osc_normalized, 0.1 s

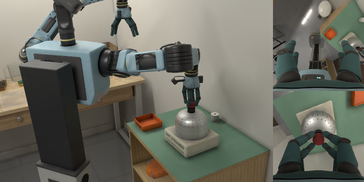R 291 -462 227, 0 0 -100, 83 55 0, 18, tips 19 -16 131, 19 18 132, -19 18 132, -19 -18 132. L 473 -46 495, 0 0 -100, 0 -100 0, 112, tips 19 66 131, 19 -66 131, -19 -66 131, -19 66 131. Base. Camera -893 -774 813, 82 41 -39, 42 -91 -6

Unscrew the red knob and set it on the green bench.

[-0.002, -0.001, -0.004, 0.000, 0.000, 0.000, 0.83, 0.000, 0.004, -0.009, 0.000, -0.011, -0.012, 0.000, -0.012, -0.012, 0.000, 0.011, -0.012, 0.000, 0.000, 0.000, 0.000, 0.000, 0.000, -1.00, 0.000, 0.000, 0.000, 0.000, 0.000, 0.000, 0.000, 0.000, 0.000, 0.000, 0.000, 0.000, 0.000, 0.000, 0.000]
